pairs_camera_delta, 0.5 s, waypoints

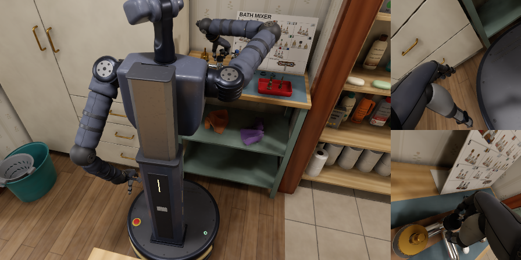R 133 -393 1452, -2 73 68, 87 -33 37, 25, tips 15 19 124, 15 75 126, 6 43 74, -10 41 63, -21 39 58. L -351 304 1519, -1 73 68, -16 67 -72, 96, tips 15 12 123, 21 -106 124, 4 -106 125, -13 -107 122, -28 -104 102. Base. Camera 1673, 1 -73 -68

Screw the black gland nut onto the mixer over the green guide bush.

R: position x=+1 y=+0 z=+1 rotation rx=+0.2 ry=-17.8 rz=-16.8 grip=+1 thumb thumb_x=+0 thumb_y=+0 thumb_z=+0 index index_x=+0 index_y=-1 index_z=+0 middle middle_x=+0 middle_y=+0 middle_z=+0 ring ring_x=+0 ring_y=+0 ring_z=+2 little little_x=+0 little_y=+0 little_z=+2 | base forward=+0 left=+0 turn_left=+0.0
